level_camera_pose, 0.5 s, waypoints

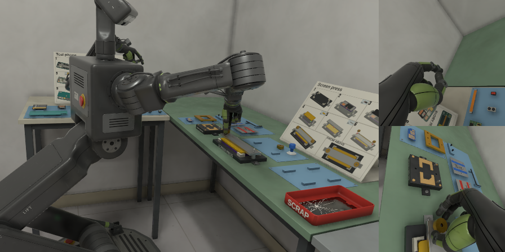R 179 350 1177, 1 100 -2, 19 1 98, 27, tips 16 26 124, 23 69 125, 6 68 125, -9 41 65, -21 39 59. L -282 173 1602, 17 94 30, -49 34 -80, 0, tips 33 -78 94, 29 -110 121, 5 -40 64, -10 -37 59, -22 -38 55. Base. Camera 403, 2 28 96, 100 -8 0
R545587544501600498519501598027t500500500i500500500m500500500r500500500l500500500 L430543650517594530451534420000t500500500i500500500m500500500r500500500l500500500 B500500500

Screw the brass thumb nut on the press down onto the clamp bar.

R545587544502600499464501593001t505539483i498479494m499480492r499500495l501500497 Lt500500501
